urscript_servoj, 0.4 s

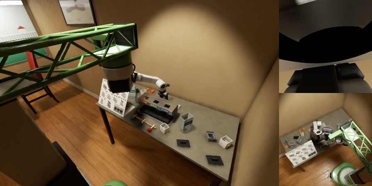R joints -42 70 110 58 -72 -44 154, 941 70 79, 34 -1 -94, 2 100 0, 52. Torso joints 597. Base. Camera -32 -439 890, 62 55 -55, 62 -78 -8
servoj([-0.7263, 1.2131, 1.9219, 1.0067, -1.2608, -0.7715, 2.6822])
rq_move(114)
set_torso([0.597])
set_base([0.000, 0.000, 0.0000])

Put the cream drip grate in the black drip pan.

servoj([-0.6809, 1.1600, 1.8955, 0.8888, -1.2830, -0.7411, 2.7600])
set_base([0.000, 0.000, 0.0001])
